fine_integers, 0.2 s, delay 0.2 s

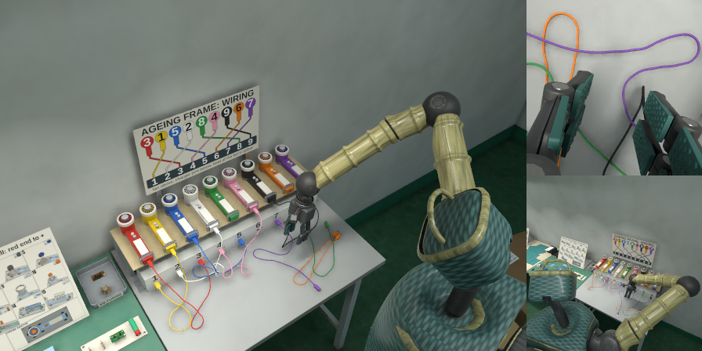R 648 -207 127, 1 17 -99, 100 -5 0, 50. Camera -10 711 1464, 49 -54 -68, -73 -68 2
64809,-20651,12714,-21847,-20838,-1835,5032

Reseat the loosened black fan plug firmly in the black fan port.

69686,-22740,15221,-14466,-25568,-1691,5033
